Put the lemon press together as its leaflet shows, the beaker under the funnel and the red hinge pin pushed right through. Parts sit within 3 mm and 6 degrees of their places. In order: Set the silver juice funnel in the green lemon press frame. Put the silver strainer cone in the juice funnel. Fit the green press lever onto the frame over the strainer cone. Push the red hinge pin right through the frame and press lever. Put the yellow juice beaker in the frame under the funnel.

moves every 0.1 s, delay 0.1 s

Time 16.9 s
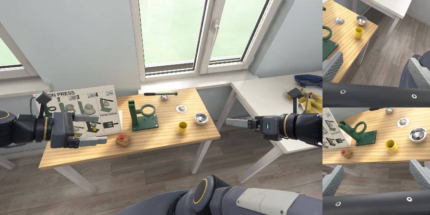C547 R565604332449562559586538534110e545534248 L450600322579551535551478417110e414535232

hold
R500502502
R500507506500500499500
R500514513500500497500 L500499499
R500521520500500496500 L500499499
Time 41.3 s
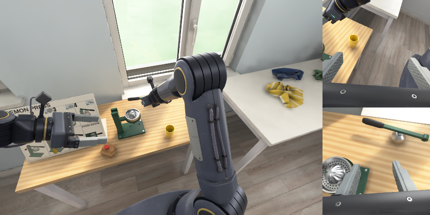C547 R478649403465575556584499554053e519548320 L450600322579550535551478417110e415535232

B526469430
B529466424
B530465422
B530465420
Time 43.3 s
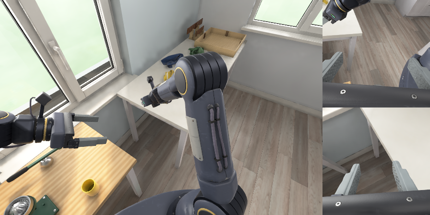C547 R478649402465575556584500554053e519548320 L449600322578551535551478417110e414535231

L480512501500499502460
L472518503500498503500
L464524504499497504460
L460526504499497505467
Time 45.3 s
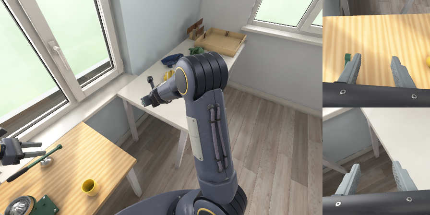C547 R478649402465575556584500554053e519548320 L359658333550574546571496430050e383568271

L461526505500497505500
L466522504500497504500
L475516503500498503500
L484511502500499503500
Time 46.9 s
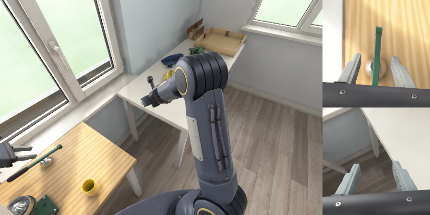C547 R478649402465575556584500554053e519548319 L342671335543577547574500433050e375583275

L501498499
hold
L501501499500500500481
L502505500
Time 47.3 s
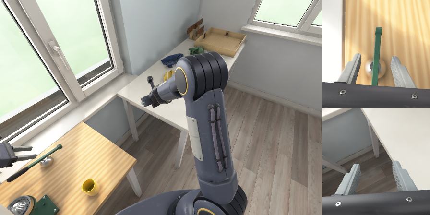C547 R478649402465575556584500554053e519548320 L342671335543577547574500433050e375583275

L503512500
L504518500
L504522501
L504525501
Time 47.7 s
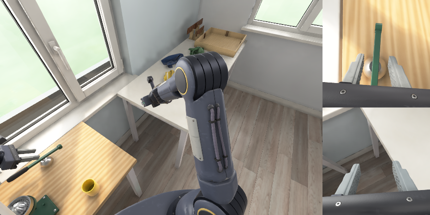C547 R478649402465575556584500554053e519548320 L343678335543577547574500433031e374588276

L504524501
L503518500
L502511500
L501507500
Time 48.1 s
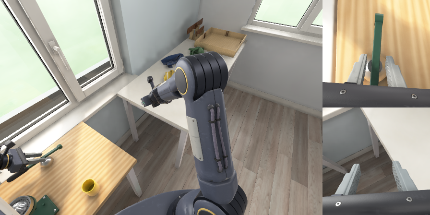C547 R478649402465575556584500554053e519548319 L344687336543577547574500433031e373593277

L501503500
hold
hold
L501499499500500500469
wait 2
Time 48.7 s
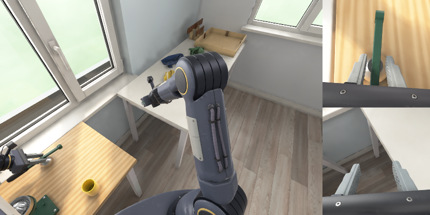C547 R478649402465575556584500554053e519548319 L344688336543577547574500433031e373594277

hold
hold
hold
hold
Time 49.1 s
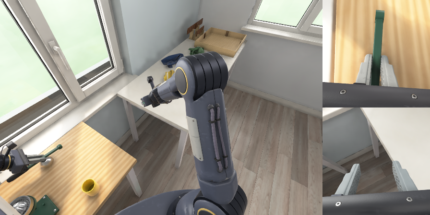C547 R478649402465575556584500554053e519548319 L344688336543577547574500433014e373594277

hold
L502496500500501500500
L503491499
L505481497500504500500
L508472494500507501500
L513463491500512501500
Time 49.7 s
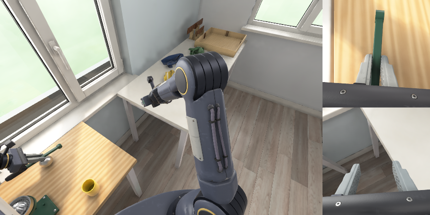C547 R478649402465575556584499554053e520548319 L346682334546577544570500429014e374589277

L519457488501517500500
L522454485500520500500
L524453483500522500500
L525451483500523500500e515474500
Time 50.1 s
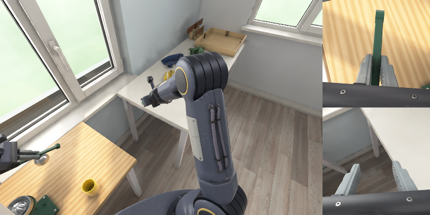C547 R478649402465575556584500554053e519548319 L354663328556577530548500412014e379577275

L526451482500524500500
L524454482500523500500
L523456481500525499500
L520465479500526499500
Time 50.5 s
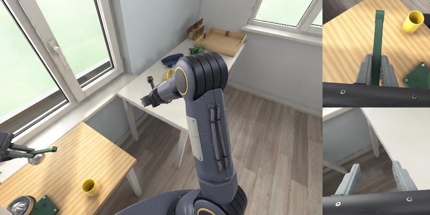C547 R478649402465575556584500554053e519548319 L365644321563577509514500401014e386566273

L517474478500527500500
L514484476500530500500
L511491475500531500500
L509496475500531500500
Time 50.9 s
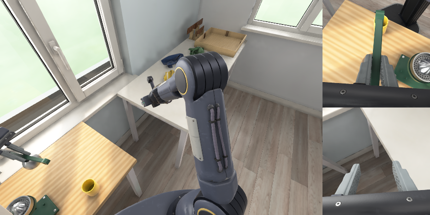C547 R478649402465575556584500554053e519548319 L370637311561577482471500404014e389562273

L508498474500532500500
L506499473500533500500
L504499474500533500500
L501500474500533500500
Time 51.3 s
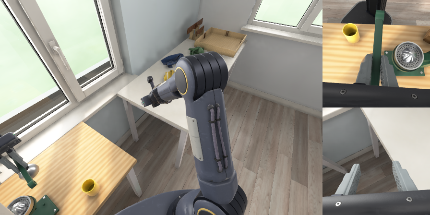C547 R478649402465575556584500554053e519548319 L373637300546577455430500429014e394558273

L498500475500532500500
L494501475500532500500
L492502476500532501500
L492503477500532501500
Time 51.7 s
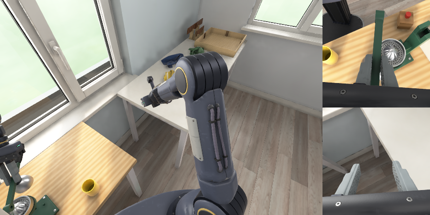C547 R478649402465575556584500554053e519548319 L370638289520577440405500469014e397552269

L491502477500533500500
L491502478500532500500
L492502479500531500500
L492502480500530500500
